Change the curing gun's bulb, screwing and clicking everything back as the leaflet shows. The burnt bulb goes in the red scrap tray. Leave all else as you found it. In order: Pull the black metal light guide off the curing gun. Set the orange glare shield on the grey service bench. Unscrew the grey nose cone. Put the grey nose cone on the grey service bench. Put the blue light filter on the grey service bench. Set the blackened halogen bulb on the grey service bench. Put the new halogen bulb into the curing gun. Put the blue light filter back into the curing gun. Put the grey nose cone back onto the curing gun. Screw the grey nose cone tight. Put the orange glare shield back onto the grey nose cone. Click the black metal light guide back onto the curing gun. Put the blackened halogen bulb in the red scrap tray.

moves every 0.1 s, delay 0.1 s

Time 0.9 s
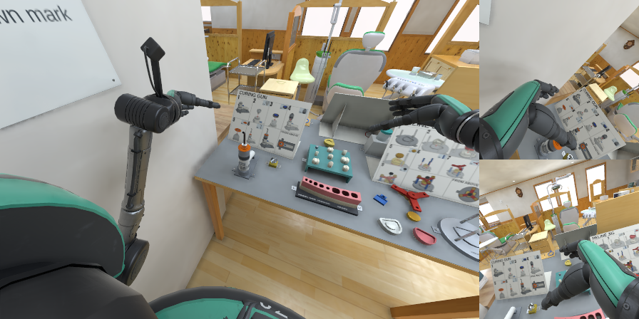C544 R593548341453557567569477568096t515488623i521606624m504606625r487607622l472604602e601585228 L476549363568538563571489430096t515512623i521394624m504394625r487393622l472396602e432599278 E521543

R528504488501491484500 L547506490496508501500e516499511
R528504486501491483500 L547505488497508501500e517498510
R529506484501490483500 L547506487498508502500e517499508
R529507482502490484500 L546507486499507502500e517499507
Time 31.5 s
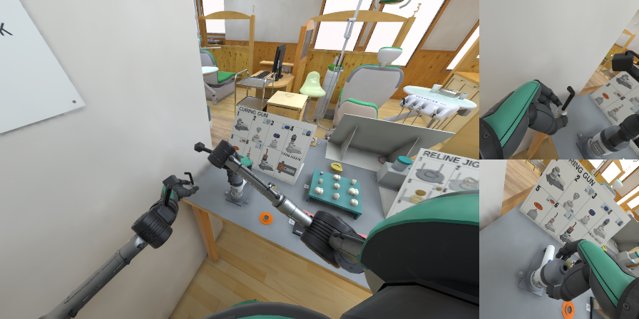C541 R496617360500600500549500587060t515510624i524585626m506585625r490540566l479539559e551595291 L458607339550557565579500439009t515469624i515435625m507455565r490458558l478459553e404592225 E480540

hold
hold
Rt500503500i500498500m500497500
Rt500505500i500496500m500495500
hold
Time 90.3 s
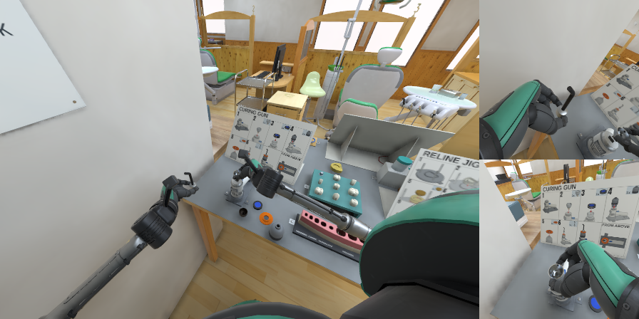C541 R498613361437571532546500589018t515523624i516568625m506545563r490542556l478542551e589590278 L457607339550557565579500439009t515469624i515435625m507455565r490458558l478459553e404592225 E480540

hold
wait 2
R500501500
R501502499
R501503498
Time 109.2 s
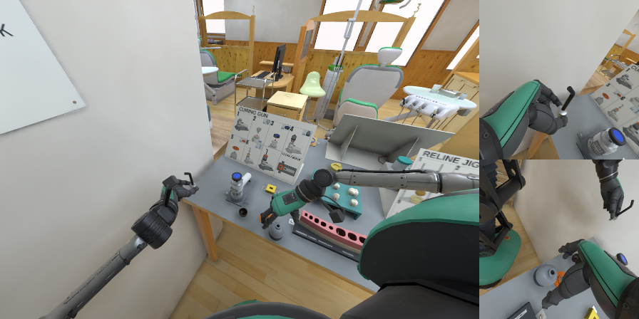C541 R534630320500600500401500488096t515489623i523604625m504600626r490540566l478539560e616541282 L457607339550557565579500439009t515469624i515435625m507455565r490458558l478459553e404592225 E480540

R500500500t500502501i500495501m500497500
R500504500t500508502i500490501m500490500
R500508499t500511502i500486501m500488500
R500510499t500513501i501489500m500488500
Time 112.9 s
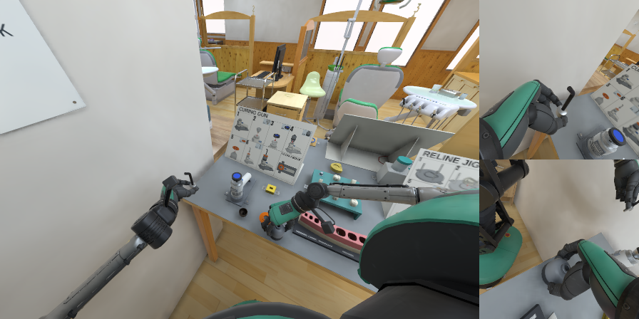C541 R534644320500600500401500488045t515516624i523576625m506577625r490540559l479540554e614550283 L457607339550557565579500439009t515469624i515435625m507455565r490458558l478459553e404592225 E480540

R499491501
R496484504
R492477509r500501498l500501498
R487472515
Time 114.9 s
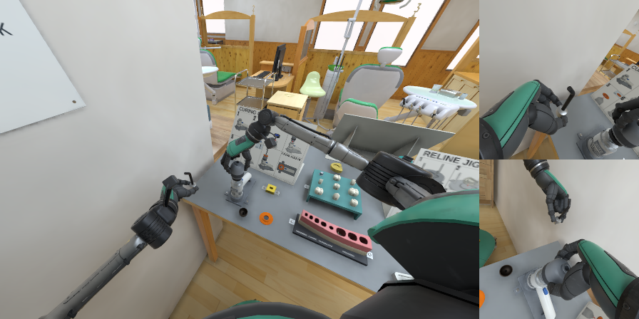C541 R496605360500600499401500488045t515516624i523576625m506577625r490543556l478542550e581563310 L457607339550557565579500439009t515469624i515435625m507455565r490458558l478459553e404592225 E480540

R500501500
hold
hold
R500500499
R499503499
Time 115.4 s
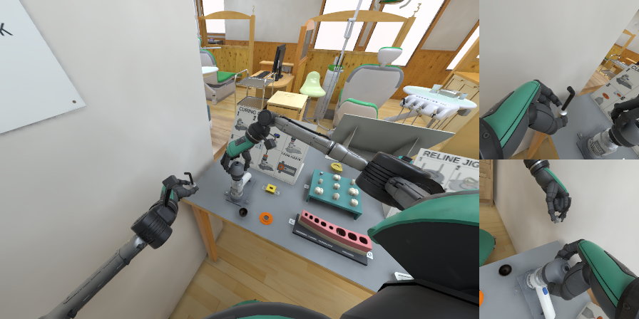C541 R496605360500600500401500489045t515516624i523576625m506577625r490543556l478542550e581563310 L457607339550557565579500439009t515469624i515435625m507455565r490458558l478459553e404592225 E480540

R499505499
R499505500
R500505500
R500505500
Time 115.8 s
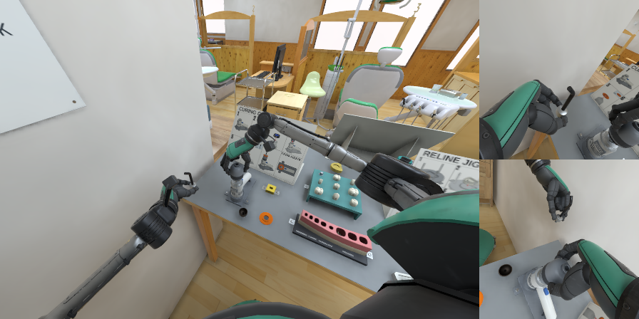C541 R496607360500600500401500489045t515516624i523576625m506577625r490543556l478542550e581564310 L457607339550557565579500439009t515469624i515435625m507455565r490458558l478459553e404592225 E480540

R500505499
R500505499
R500506499
R500506500
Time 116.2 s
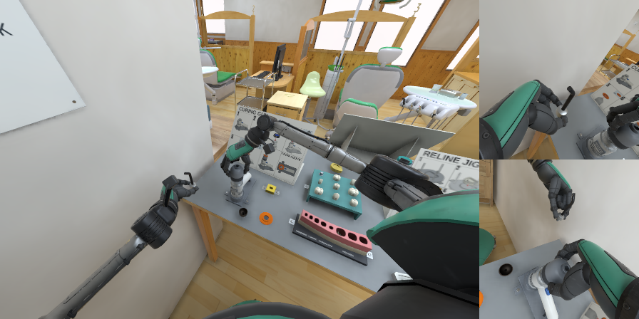C541 R496610360500600500401500489045t515516624i523576625m506577625r490543556l478542550e581565309 L457607339550557565579500439009t515469624i515435625m507455565r490458558l478459553e404592225 E480540

R500505500
R500505500
R500505500
R500505500
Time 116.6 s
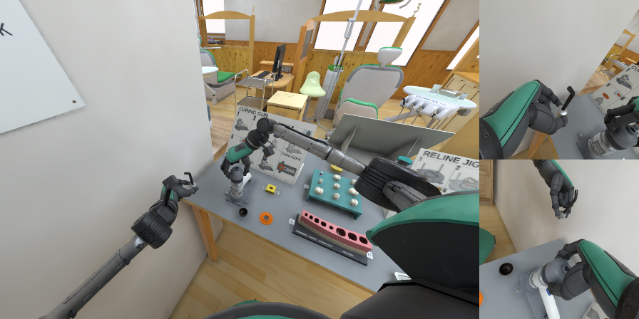C541 R496612360500600500401500489045t515516624i523576625m506577625r490543556l478542550e580566309 L457607339550557565579500439009t515469624i515435625m507455565r490458558l478459553e404592225 E480540

R500505500
R500504500
R500503500
R500502500
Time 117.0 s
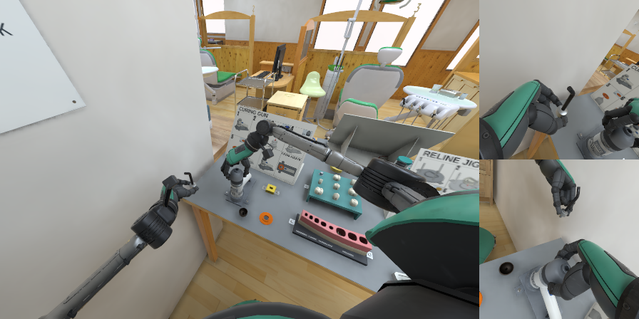C541 R496614360500600500401500489045t515516624i523576625m506577625r490543556l478542550e580566309 L457607339550557565579500439009t515469624i515435625m507455565r490458558l478459553e404592225 E480540

R500502500
R500502500
R500502500
R500502499
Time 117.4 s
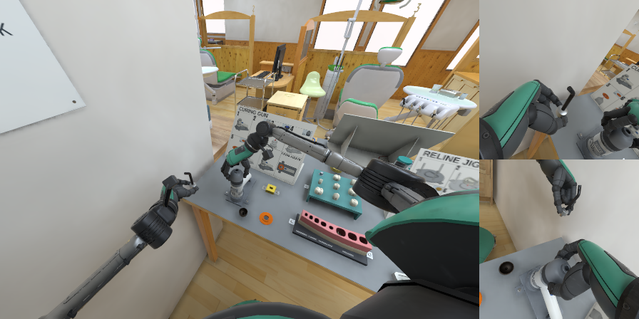C541 R496615360500600500401500489045t515516624i523576625m506577625r490543556l478542550e580567309 L457607339550557565579500439009t515469624i515435625m507455565r490458558l478459553e404592225 E480540

hold
hold
R501501500500520499500e514496495
R501501501500540499500
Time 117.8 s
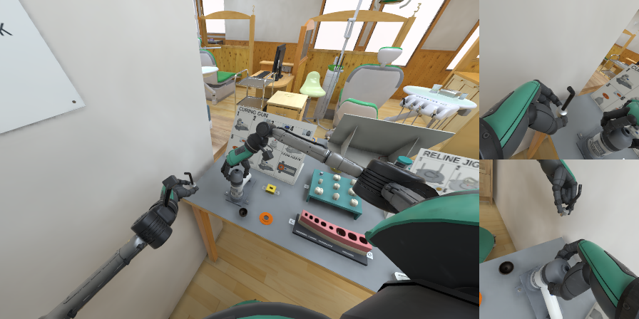C541 R496615360500600500400500491045t515516624i523575625m506577625r490543556l478542550e580567308 L457607339550557565579500439009t515469624i515435625m507455565r490458558l478459553e404592225 E480540

R501501501501550500500
R501501501501550501500
R502501501500551501500
R502501501500551500500
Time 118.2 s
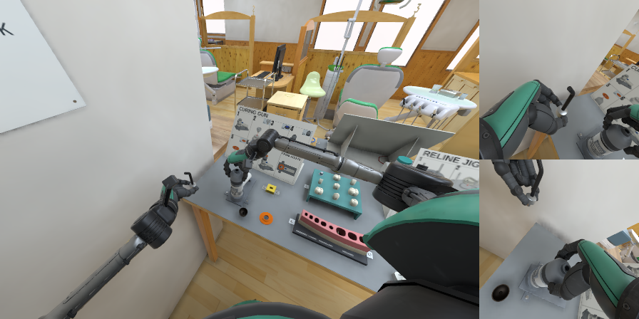C541 R496615361500600499422500563045t515517624i524576626m507577625r490543556l478542550e589566304 L457607339550557565579500439009t515469624i515435625m507455565r490458558l478459553e404592225 E480540

R502501501501552499500
R502501500501553499500
R502501500501553500500
R502501500501553500500
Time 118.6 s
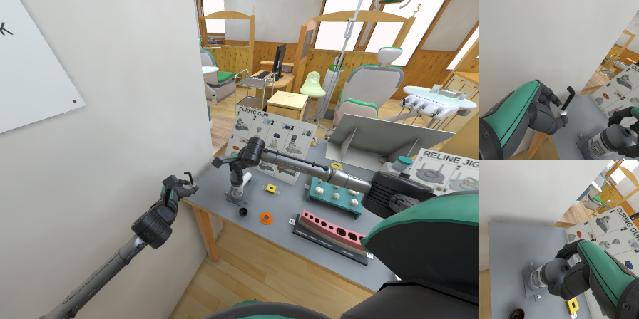C541 R496615361499600500484500599045t516517624i524576626m507577625r490543556l478542550e581573304 L457607339550557565579500439009t515469624i515435625m507455565r490458558l478459553e404592225 E480540

R502501500500553499500e455517507
R502501500500550499500t501514498i500493499m499492498
R502501499500534499500t500505500i500497500m500497500
Rt499500500i500501500m500501500
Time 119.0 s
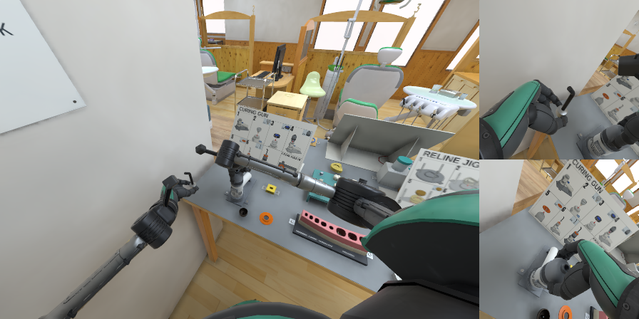C541 R496616361499600500547500588045t516516624i524576626m506577625r490543556l478542550e565579306 L458607339550557565579500439009t515469624i515435625m507455565r490458558l478459553e404592225 E480540

Rt499499500i499502500m500502500
Rt499499500i499502500m500502500
R501500500500500499500t499498500i500502500m500503500
Rt499496500i500505500m500505500r500499501l500500501
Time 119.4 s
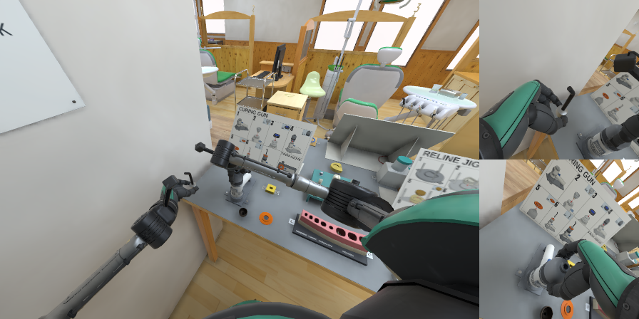C541 R497616360500600500549500587050t516514625i524579626m507579626r490543556l478542550e563579306 L457607339550557565579500439009t515469624i515435625m507455565r490458558l478459553e404592225 E480540

Rt499495500i500505500r500498504l500498504
Rt499497500r500499504l501497504
Rr500499507l500499504
Rr500499505l500500502
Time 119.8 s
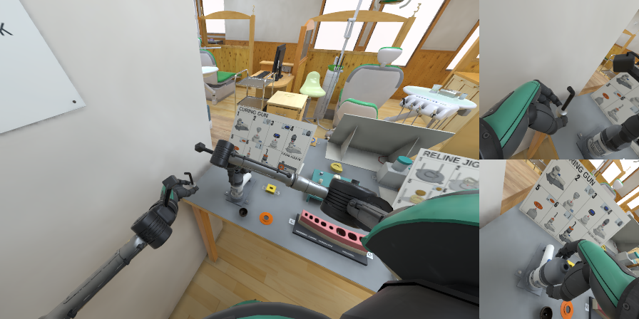C541 R497616360500600500549500587059t515510625i524583626m507583625r490541560l478539555e563579306 L457607339550557565579500439009t515469624i515435625m507455565r490458558l478459553e404592225 E480540

Rr500500504l500500502
R500500500r500500502
Rr500500502l501500502
hold
Rl500500502
R500500500500498500500r500500501l500500502
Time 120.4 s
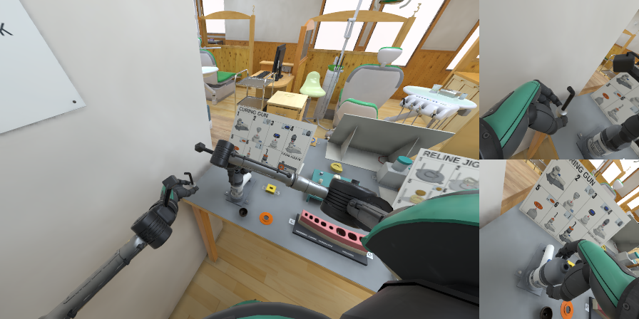C541 R497616360500600500549500587059t515510625i524584626m507583625r490541565l479540558e563579306 L457607339550557565579500439009t515469624i515435625m507455565r490458558l478459553e404592225 E480540

R500500500500481500500
R500500500499461500500
R501499500499449500500l501499501e548482495
R501499499499446500500
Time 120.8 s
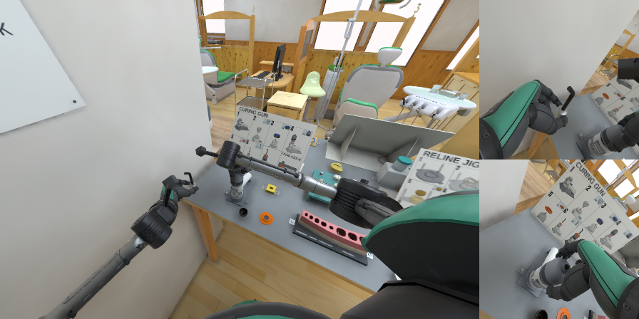C541 R497616361501600499516501599059t515510625i524584626m506583625r490541566l478540559e575576305 L457607339550557565579500439009t515469624i515435625m507455565r490458558l478459553e404592225 E480540

R500499499500445501500
R499499499500446501500
R499498500499447501500
R499498501499448501500e513479504
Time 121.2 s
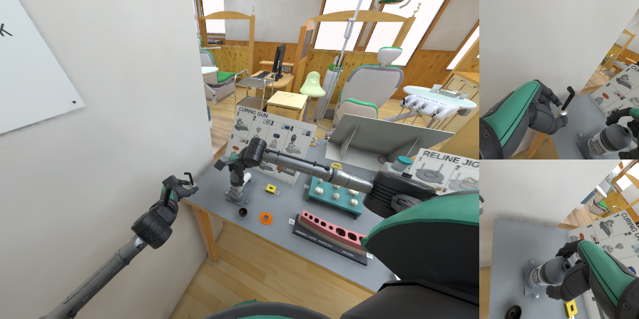C541 R496616361502600500443501582059t515510625i524584626m506584625r490540566l479539560e587568303 L457607339550557565579500439009t515469624i515435625m507455565r490458558l478459553e404592225 E480540

R500499501499449502500
R500499501500450502500
R500499501499450501500
R499499500499448501500
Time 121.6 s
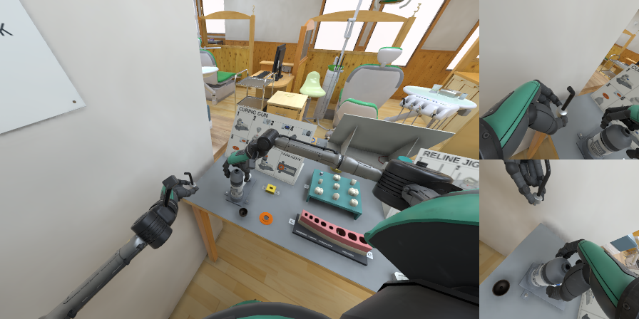C541 R496616361501600500406501533059t515510625i524584626m506584625r490540566l479539560e587564306 L457607339550557565579500439009t515469624i515435625m507455565r490458558l478459553e404592225 E480540

R498499500499446501500
R498499500499446501500
R499499499499446500500
R499499498499446500500m500499500e446484520
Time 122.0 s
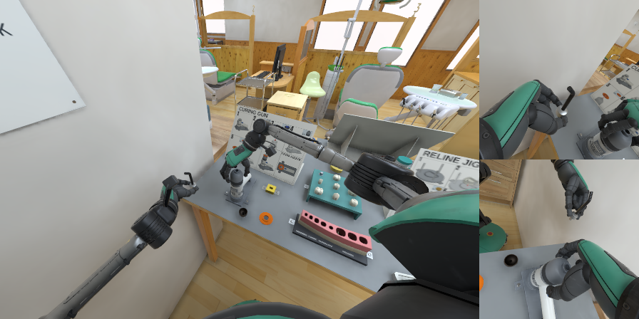C541 R496616361500600500408501460059t515510625i524584626m506584625r490540566l479539560e573564313 L457607339550557565579500439009t515469624i515435625m507455565r490458558l478459553e404592225 E480540

R499499499499446500500t500505500i500496500m500495500
R500498500500446499500
R499499499500459499500i500496500m500495500
R500499499500480499500t500504500i500495500m500495500
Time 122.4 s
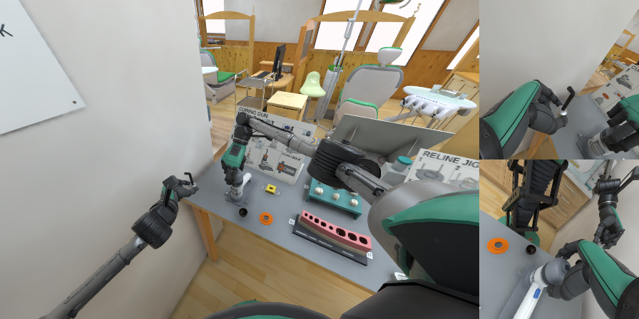C541 R496616360499600500470500405052t515513625i524580626m506579626r490540566l479539560e547557319 L457607339550557565579500439009t515469624i515435625m507455565r490458558l478459553e404592225 E480540

R501499499t500499500i500495500m500495500
Ri500495500m500495500
Ri500494500m500499500 Lt502494499
Rt500505499i500497499m500498499l500500499
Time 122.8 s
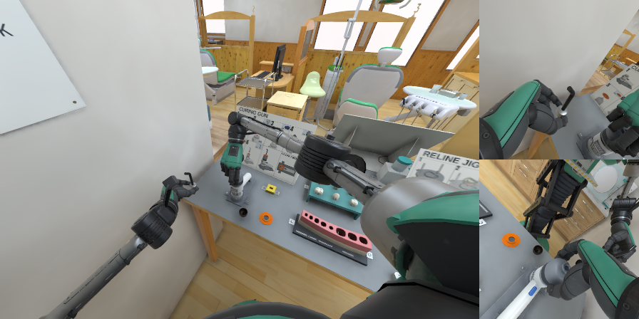C541 R496616360500600500479500402049t515512625i524576626m506575626r490540566l479539560e545557319 L457607339550557565579500439009t515469624i515435625m507455565r490458558l478459553e404592225 E480540

R500500501500505499500t501512499i499495499m500495498r500500497l500500498
R500501501500523500500t501518497i499492498m500491497l501500497
R500500502500542500500i499491498r500500497e545511496
R501500501500552500500t501518498i499489498m499490498r500500497l501501497
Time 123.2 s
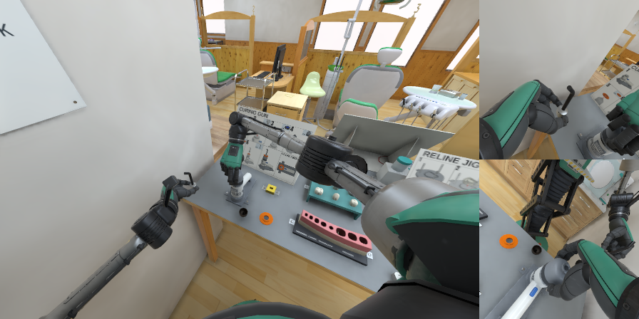C541 R496616360501600500459500409045t515515624i524575625m507575625r490540564l479539558e554559319 L457607339550557565579500439009t516469625i515435625m507455565r490458558l478459553e404592225 E480540

R501500501500554501500t501517498r500500497
R501499501501554501500l500500498
R501500501501554501500r500500497l500500498
R501500501501554501500e546498481 Lt499494498
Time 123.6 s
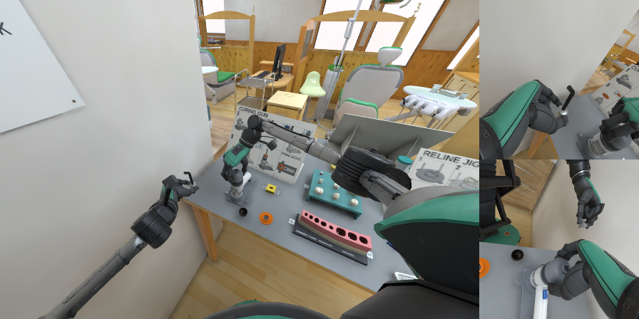C541 R496616361501600500412501453045t515515624i524575625m506575625r490540561l479540555e571563314 L457607339550557565579500439009t516469625i515435625m507455565r490458558l478459553e404592225 E480540

R501500501500554501500m500490497r500501497l500501498
R502500500500552501500
R502500500501550500500
R501500500501549500500r500501498l500501498e510505491
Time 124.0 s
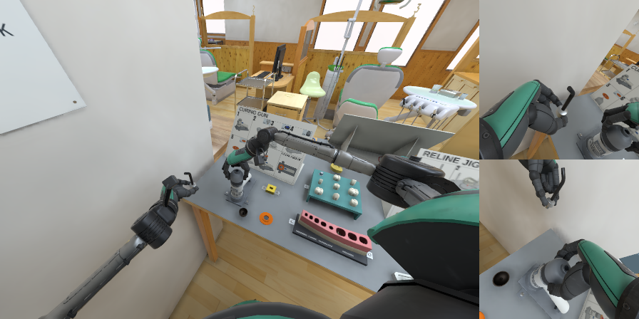C541 R496616361500600499406501535045t515515625i524575625m506575625r490541558l479540553e589562306 L457607339550557565579500439009t515469624i515435625m507455565r490458558l478459553e404592225 E480540

R501500500501549500500
R501500499501551500500
R501500499501553500500r499501499l500501499
R501500500501554500500
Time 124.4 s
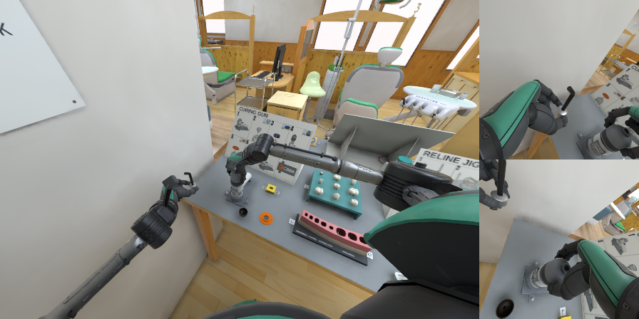C541 R496616361500600499451501587045t515515625i524575625m506575625r490542556l478541551e586567305 L457607339550557565579500439009t515469624i515435625m507455565r490458558l478459553e404592225 E480540

R501500499501554500500
R501500499501555499500e456518509
R501500499500554499500t501515498i498490499m500491498r500501500
R501500499500539498500t500507499i499496499m500496499
